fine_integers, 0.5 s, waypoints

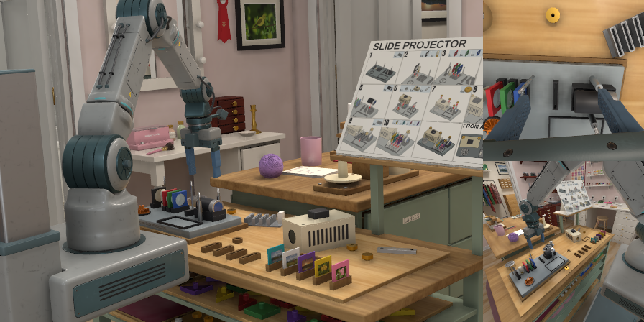R 580 217 155, 6 0 -100, 2 -100 0, 80. Base. Camera -792 -1128 505, 74 65 -17, 65 -75 -5
57962,21742,15541,-31384,-262,-1002,8026,0,0,0

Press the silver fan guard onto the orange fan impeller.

66274,32681,12373,-30605,-4524,-3090,8026,16,0,4
